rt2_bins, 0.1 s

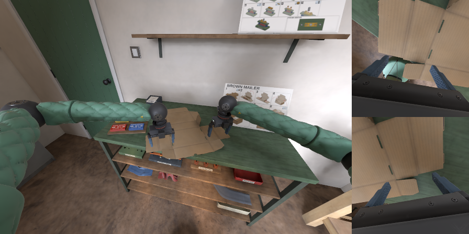R 694 -233 58, 0 3 -100, 27 -96 -3, 110. L 605 101 59, 2 -3 -100, 27 -96 3, 110. Base. Head 3 35. Camera 151 3 564, 81 4 -58, 5 -100 0

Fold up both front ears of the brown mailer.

0 118 133 122 129 128 128 0 121 118 122 127 129 128 0 128 128 128 128 128
